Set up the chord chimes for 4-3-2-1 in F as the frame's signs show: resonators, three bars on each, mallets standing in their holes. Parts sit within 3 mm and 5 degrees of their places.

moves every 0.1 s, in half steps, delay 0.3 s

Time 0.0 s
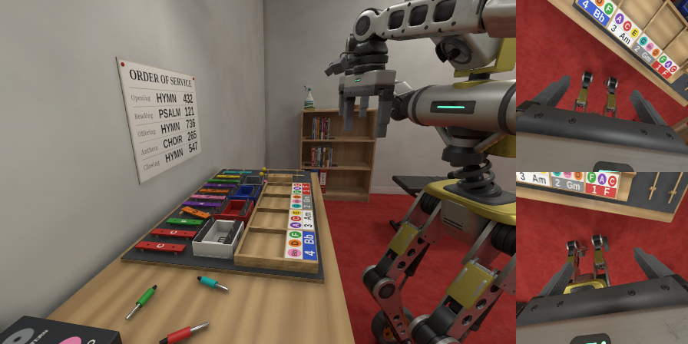C517 R579514450500600500480500598110e607457517 L561519385500600500480500598110e598475324

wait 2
R500500503500502500500
R496498508498504501500
R495496514497506502500
R493494518497508502500e518504514
R493494520497512502500e524502515
R493494523495514504500e525510519
R492494529494514502500e527516525
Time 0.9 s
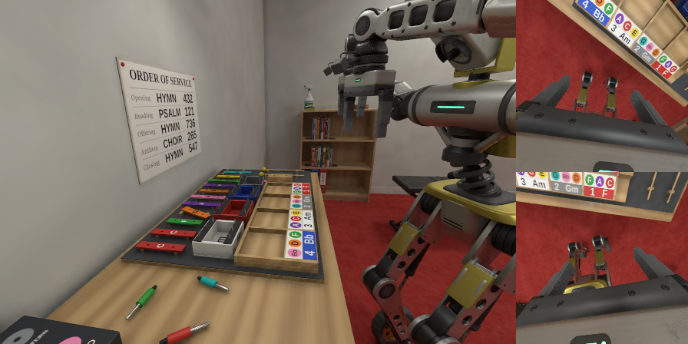C517 R579513452499600498484502599110e608459519 L561519385500600500480500598110e598475324

R492494532491516502500e528520526
R493494533491518502500e530524530
R494496535490518503500e530530530
R494498535488518501500e530536532
R496502534487518500500e529540531
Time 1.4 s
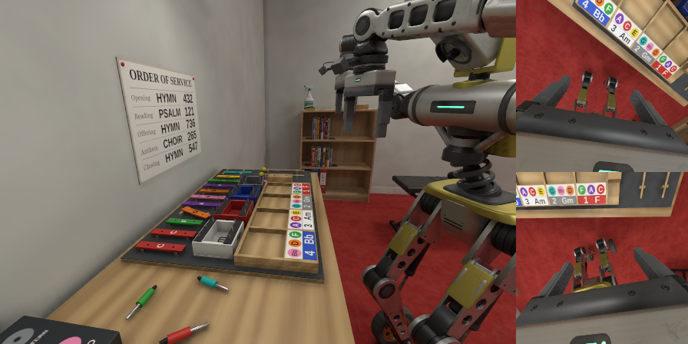C517 R576511460496600492498508600110e615462524 L561519385500600500480500598110e598475324

R496504531486518501500e526544530
R496506528484516499500e520550530
R498510524483514498500e515554526
R498514517482510496500e510556523
R497516510482506496500e504560522
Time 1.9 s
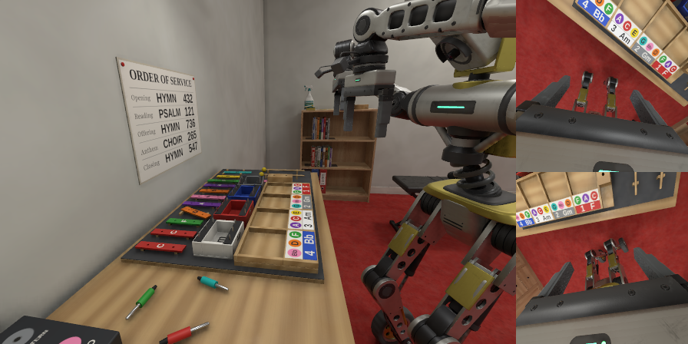C517 R575511469493598480515521597110e623473533 L561519385500600500480500598110e598475324

R498516504484504495500
R499518496484502495500e483562511
R499518486484498495500e475562507
R499518478486494495500e466554501
R498518474490492493500e460548498
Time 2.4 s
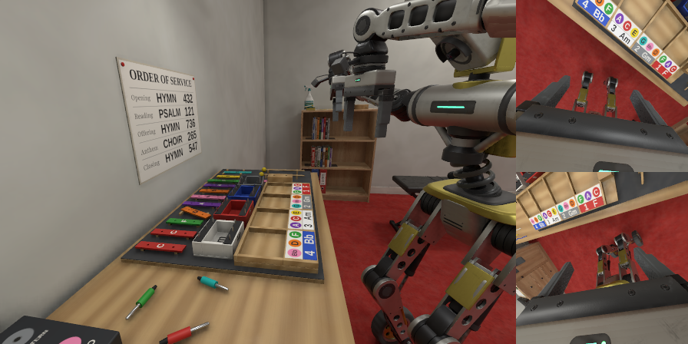C517 R575515472495593464523536590110e625489539 L561519385500600500480500598110e598475324

R498516468491488495500e454542493
R499514463495486496500e447536487 Le500500500
R501510459498484497500e442526484
R501508456502482499500e441514479 Le500498500
R504508459504482499500e443506478
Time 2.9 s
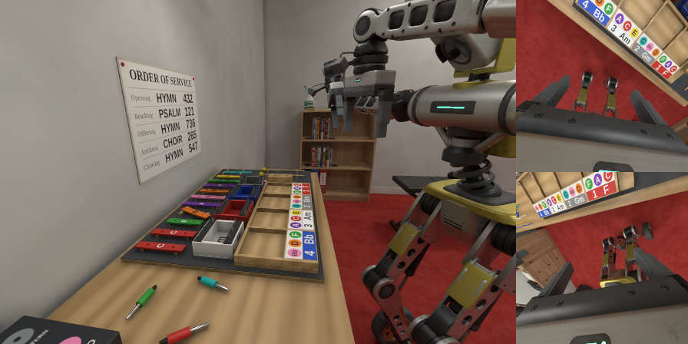C517 R574520465503588453518545587110e615504540 L561519385500600500480500598110e598475324

R504506462508482501500e445498474 Le502502499
R503506465511484501500e448488472 Le500500500
R504504466512484503500e451480469 Le500500500
R505504471514484505500e457476470
R503504475518486507500e458470469
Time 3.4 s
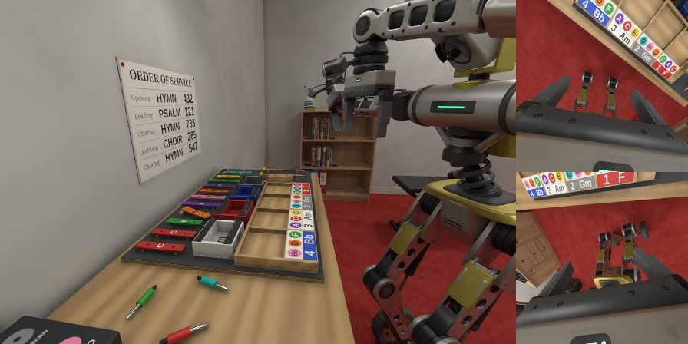C517 R575522455510590458505542591110e600507534 L561519385500600500480500598110e598475324

R504502479518488507500e465466471
R502502483518490507500e471464472
R500502487519490508500e476462475
R501502492517492509500e482464476
R499502496516494508500e486468478
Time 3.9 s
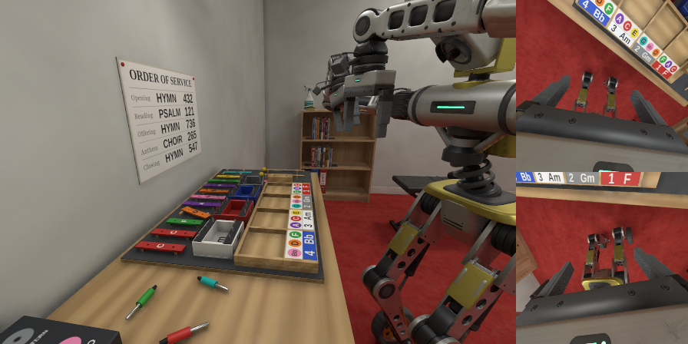C517 R576523446511596475489526596110e587500525 L561519385500600500480500598110e598475324

R498500497516496508500e490464480
R498500497513496507500
R497500500512498506500e496472485
R497500502511498504500
R498498501508498504500
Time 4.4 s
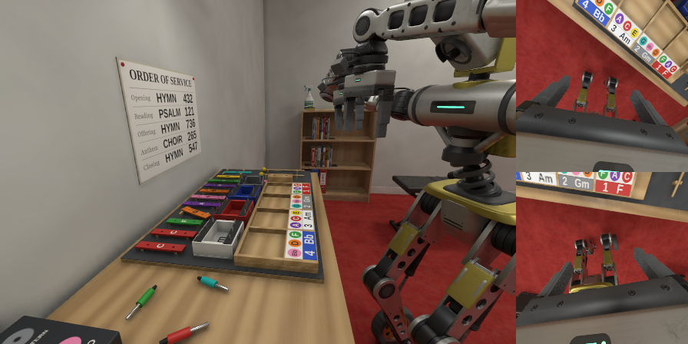C517 R575524445504600492482509598110e582490519 L561519385500600500480500598110e598475324

R498500501505500504500e500488493
Re503488498
hold
hold
hold
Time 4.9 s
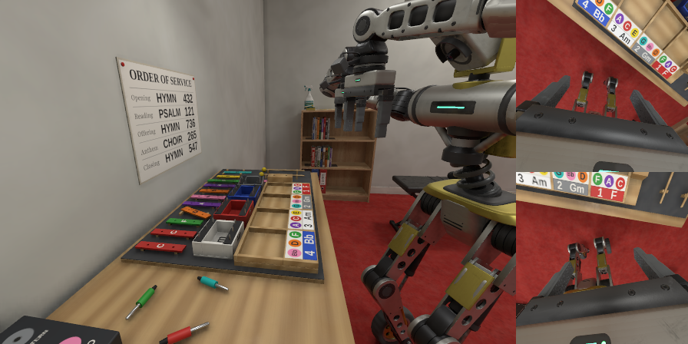C517 R575524445500600500481500598110e581485515 L561519385500600500480500598110e598475324

hold
B500500503
B500500515
B500500532
R500500497 L500500497 B500500547
B500500558
R500500497 B500500564
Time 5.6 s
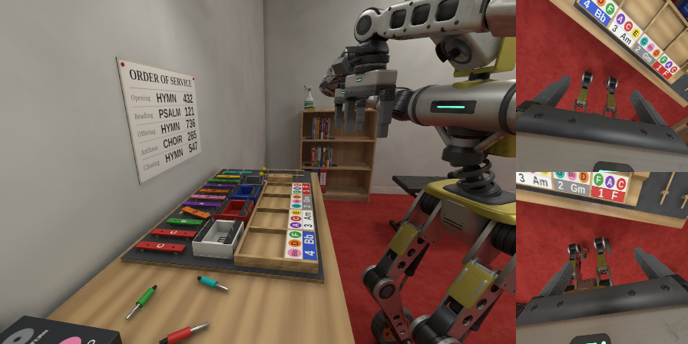C517 R574524444500600499479501598110e580484514 L562519384500600500478500598110e600475323

L502500499 B500500565
B500500560
B500500549
B500500535
B500500518
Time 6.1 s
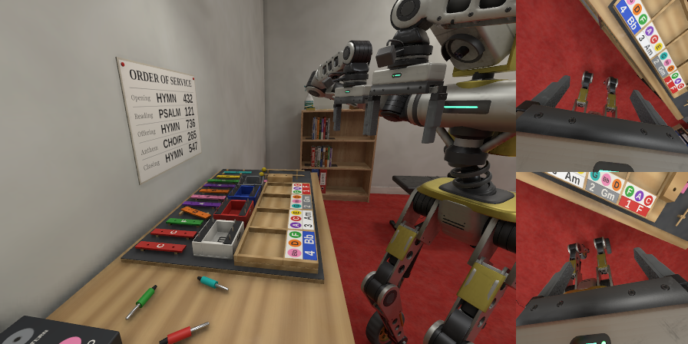C517 R570524424500600500458501591110e560484494 L571519363500600500458500591110e621475312

R500500503 L497500502 B505500505
B516500500
B531500502
B544500504
B553500505
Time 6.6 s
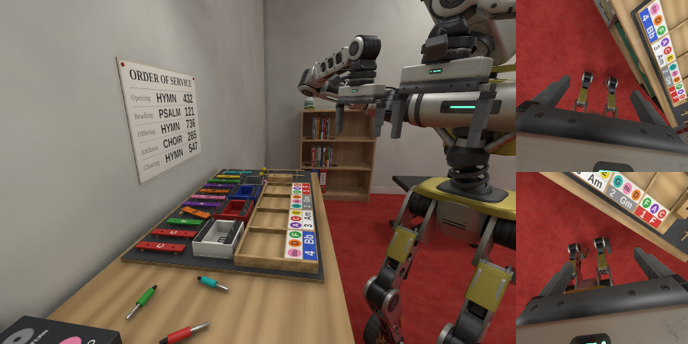C517 R570524414500600500448500585110e551484483 L578519353500600500448500585110e633475309

B555500505
B552500504
B545500504
B533501503
B517501502
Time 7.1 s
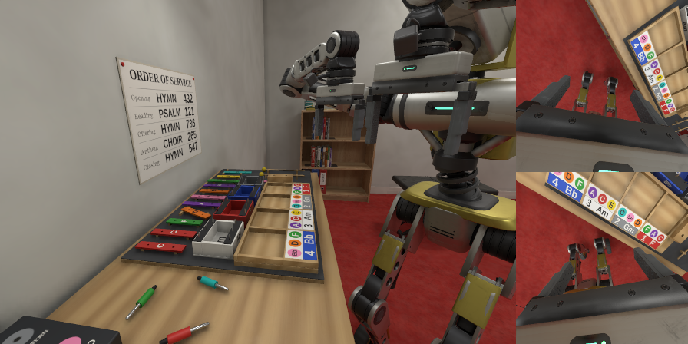C517 R549524401500600500447501585110e530484469 L557519340500600500447500585110e614475296

hold
hold
hold
hold
hold
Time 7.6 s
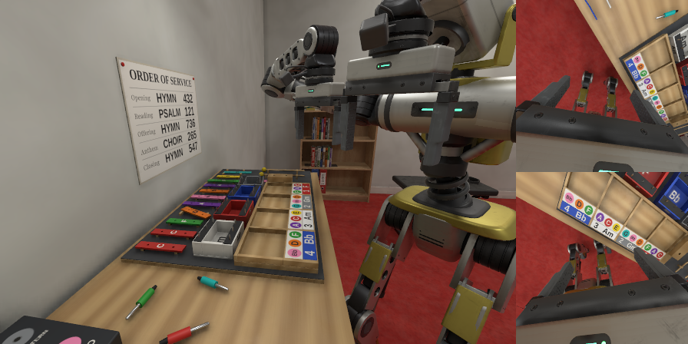C517 R536524391501600500446500584110e517484459 L545519331500600500446500584110e602475287

hold
R485508497500518500500 L501500492500498500500
R464518490500538500500 L503500478500494500500
R445532484500560500500 L505500461500488500500
R430542481500576500500 L510500447500484500500
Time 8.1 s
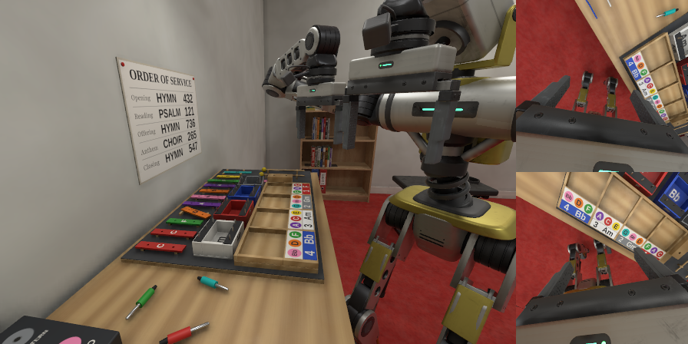C517 R537524392500600500446501584110e517484460 L546519331500600500446500584110e602475288

R420546478500586500500e494512492 L512502437500482500500
R417548478501588502500e493508488 L516502432500480500500
R417548478501590502500e491512482 L517500437500480500500
R417548478500590500500e490514477 L517500447500484500500
R417548478498590501500 L514500459499488498500
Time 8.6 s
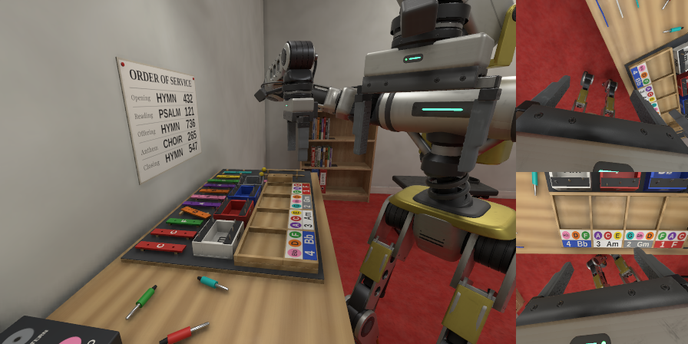C517 R521533387501600500503500600110e516488459 L547519320500600500436500577110e608476283

R416548476500590503500 L509500473499492498500
R416548476501590502500
R419548477500590500500 L500500497
R420548478498588501500
R425546477498582501500e492514453
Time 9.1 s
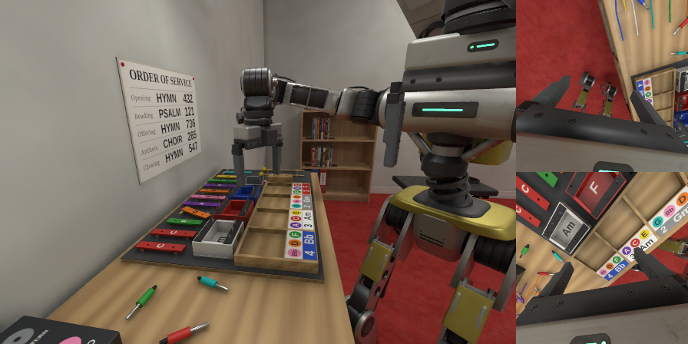C517 R498546382500600500578499563110e513492452 L551519306500600500426500568110e616478278

R443538481498562501500
R463528488498540501500
R481516495500520500500
hold
hold
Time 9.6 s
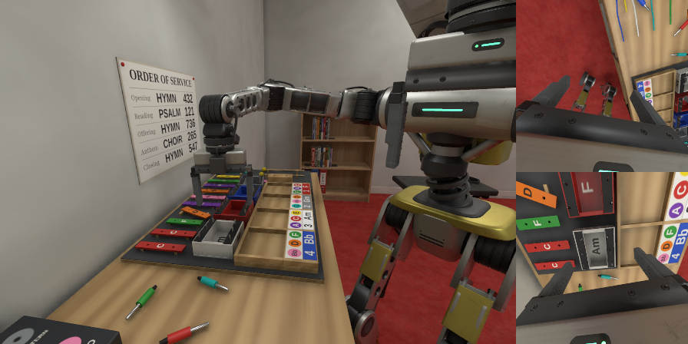C517 R479558377501600500600499496110e510496440 L551519306500600500426500567110e616478278

hold
hold
hold
R498522497
R495544494
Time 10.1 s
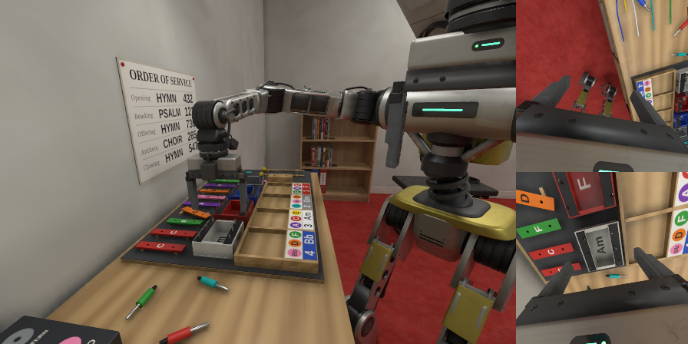C517 R475561376501600500598499482110e510497438 L551519306500600500426500567110e616478278

R498558494501502502500 L500500500
R500558497
R500550500
R500538500
R500520500
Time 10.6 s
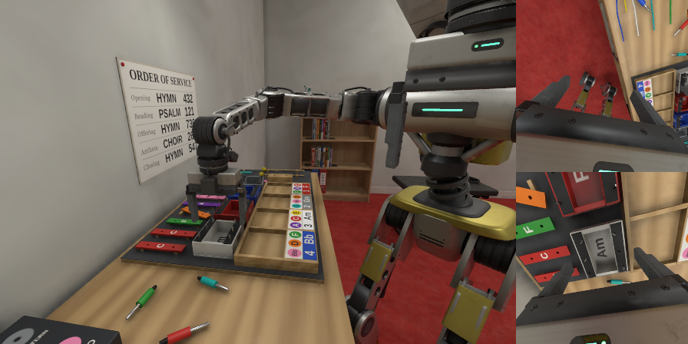C517 R475569375501600501598499482110e509501436 L551519306500600500426500567110e616478278

hold
hold
R500500500500500500460
R500500500500500500460
R500500500500500500460
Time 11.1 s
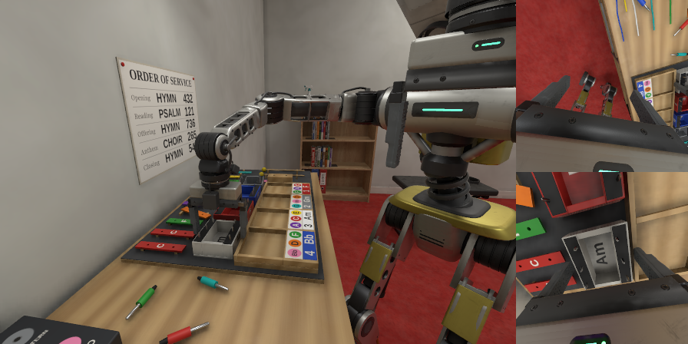C517 R475578375500600501598500482110e509505435 L551519306500600500426500567110e616478278

R500500500499500498490
R500500500500500500490
R500500500500500500490
hold
hold
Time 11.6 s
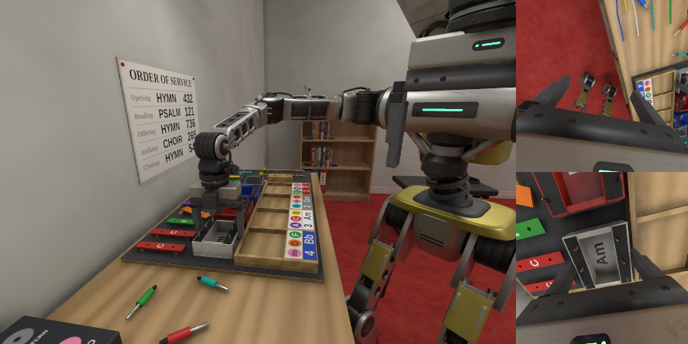C517 R475577375501600500598499482095e509505435 L551519306500600500426500567110e616478278

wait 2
R500492500
R500480500
R504460502
R512444506
R527438519
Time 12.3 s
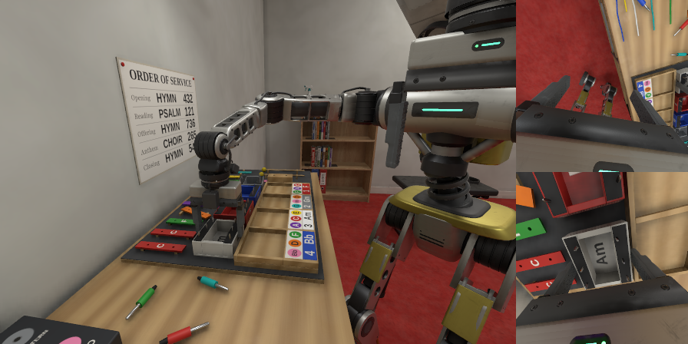C517 R475577375501600501598500482095e509505435 L551519306500600500426500567110e616478278

R546442533
R564456544e512472569
R575470551e516480573
R581482556e519492574
R583492555e522496571
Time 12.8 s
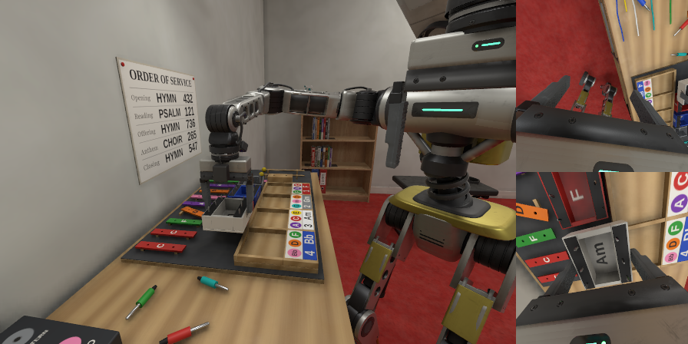C517 R481563379500600500598500482095e510498444 L551519306500600500426500567110e616478278

R575512551
R562532541500500500500
R538544526
R517542512
R505526504
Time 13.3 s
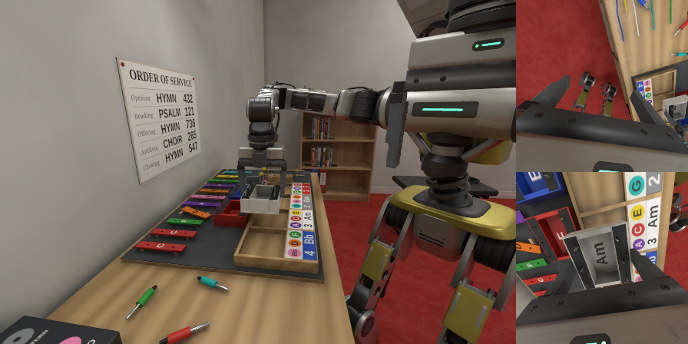C517 R504561394500600500598500482095e516496463 L552519306500600500426500567110e616478278

R503508500
hold
hold
R497510500
R497520500502500499500
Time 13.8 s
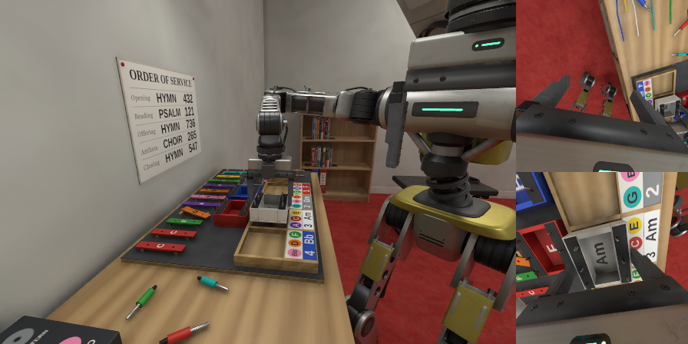C517 R507568396500600500598500482095e517499467 L551519306500600500426500567110e616478278

R500522500
R500520500
R500516500
R500514500500500500510
hold
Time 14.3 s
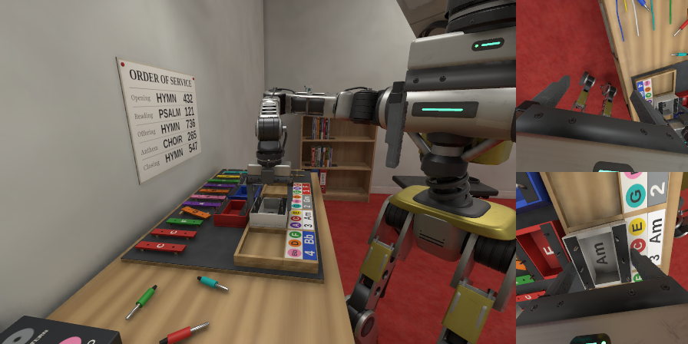C517 R507572396500600501598500482095e516500466 L551519306500600500426500567110e616478278

hold
hold
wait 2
R500488500
R498472501
R496456508
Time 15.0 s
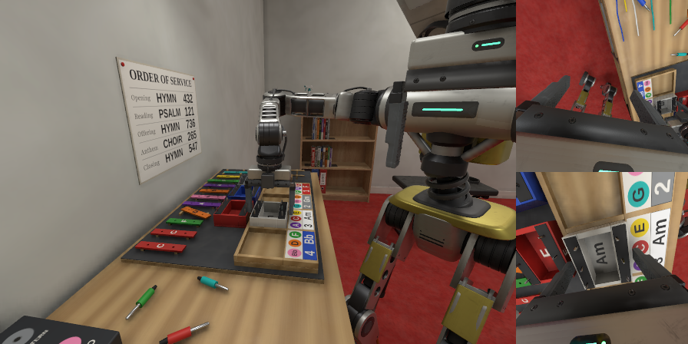C517 R507574396500600501598500482105e516501465 L551519306500600500426500567110e616478278

R490450520503500500505
R478460547509500498500e515486526
R468474570513500497500e521492537
R461488583513500497500e524502542
R460500589513500497500e524508537
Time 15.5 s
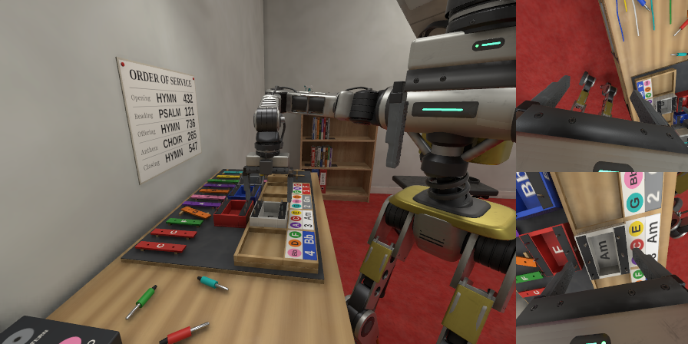C517 R506565400500600502598500482110e517499468 L551519306500600500426500567110e616478278

R458504590516500498500
R458504590516500498500
R459506587515500496500
R462508582513500497500
R470508563512500499500
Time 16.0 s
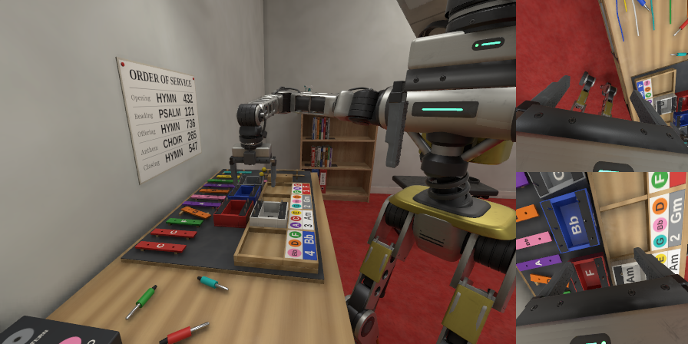C517 R495563423503599515598500482110e524500479 L551519306500600500426500567110e616478278

R480510543509500498500
R490506520
R498502507501500502500
hold
hold
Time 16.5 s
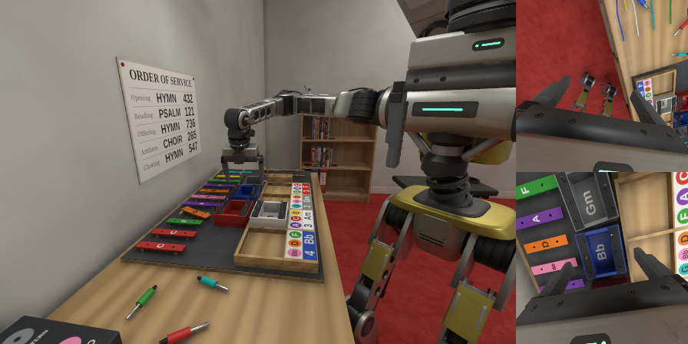C517 R487565441506597525598499482110e528502484 L551519306500600500426500567110e616478278

R499516498
R499532498
R500542500
R500544500
R499536498
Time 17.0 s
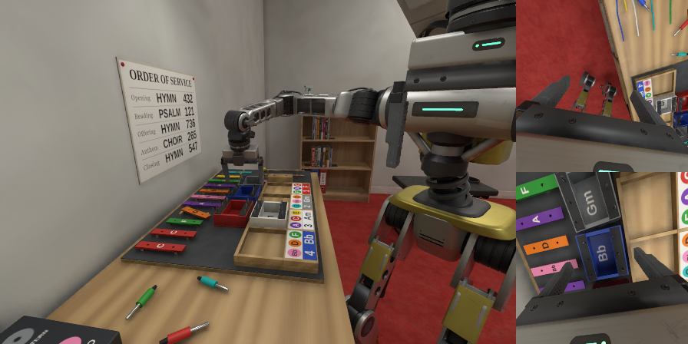C517 R487568441505597525598500482110e528503484 L551519306500600500426500567110e616478278

R502524499
hold
R500502500
hold
R500500500502498499460
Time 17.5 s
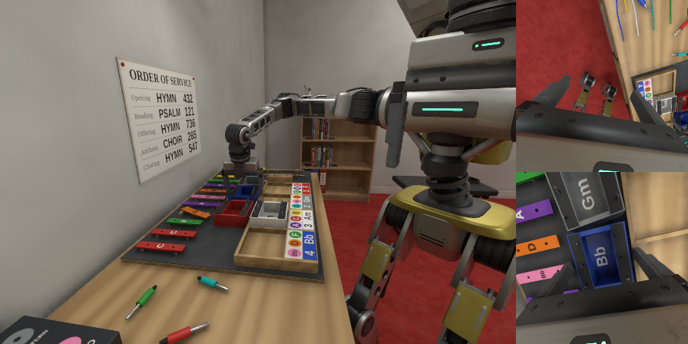C517 R487576441505597525598500482110e526504482 L551519306500600500426500567110e616478278

R500500500502500499460
R500500500500500500460
hold
hold
R500500500500500500490
R500500500500500500490
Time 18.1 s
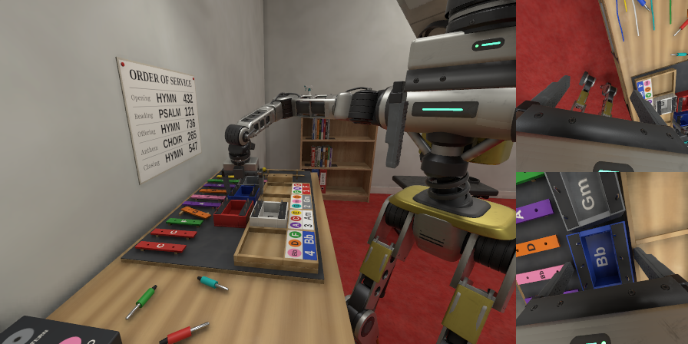C517 R487577441505596526598499482110e526504482 L551519306500600500426500567110e616478278

R500500500500500500490
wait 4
R500492500
R500482500
R500462500
R500442497
R501428489e504480502
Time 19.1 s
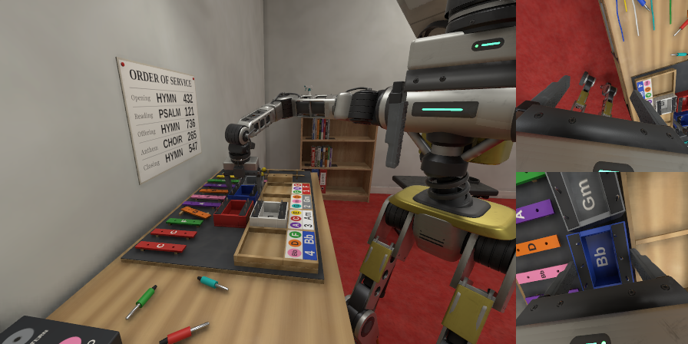C517 R487576441505596526598499482095e526504482 L551519306500600500426500567110e616478278

R505428476500500500500
R513446445
R518470415
R522484400
R522488395
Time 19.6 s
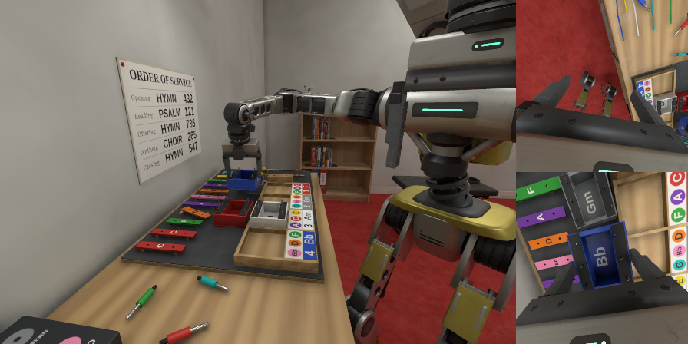C517 R487561438505597525598500482095e527501483 L551519306500600500426500567110e616478278

R522490395e463478422
R522492395e468480419
R524492396e473480412
R522492397
R521490396
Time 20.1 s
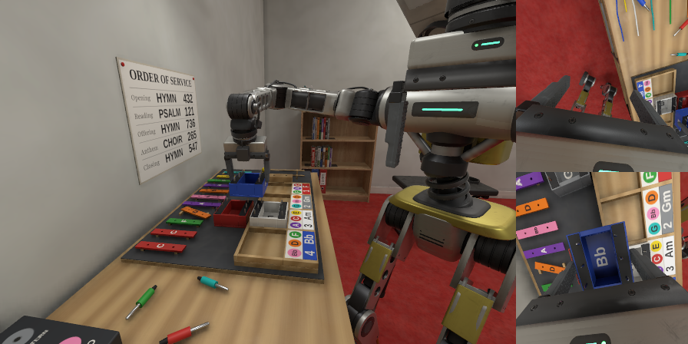C517 R493555412505597526598499482095e516495465 L551519306500600500426500567110e616478278

R522492395
R522496397
R521506406498500501500
R514532433
R506558465
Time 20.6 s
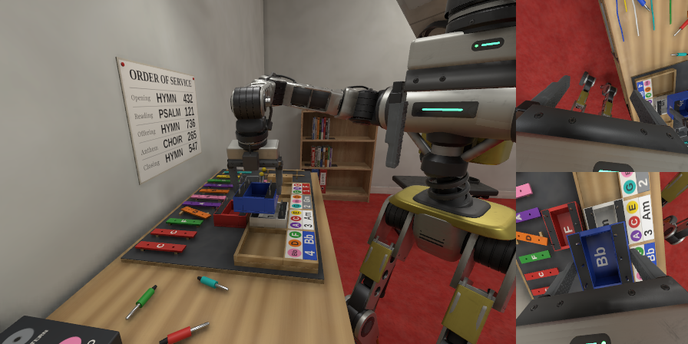C517 R499553380505596526598499482095e511492439 L551519306500600500426500567110e616478278

R501564489
R500552497
R498526501
R500506500
hold
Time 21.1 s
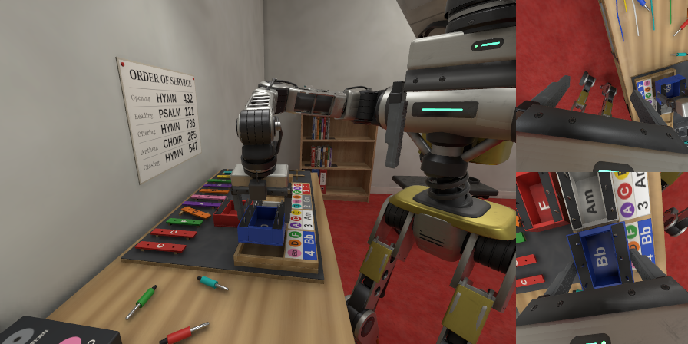C517 R502565367505597525598500482095e510497424 L551519306500600500426500567110e616478278

hold
R498510501
R498520501503500500500
R501524502
R500520500
R500516500
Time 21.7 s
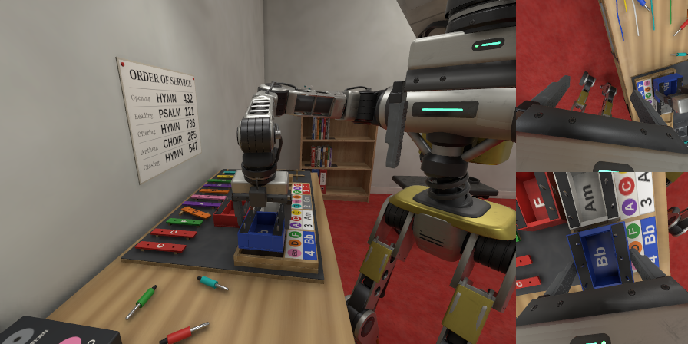C517 R502567367505597525598500482095e510499423 L551519306500600500426500567110e616478278

R500514500500500500510
R502508499
hold
R500500500
hold
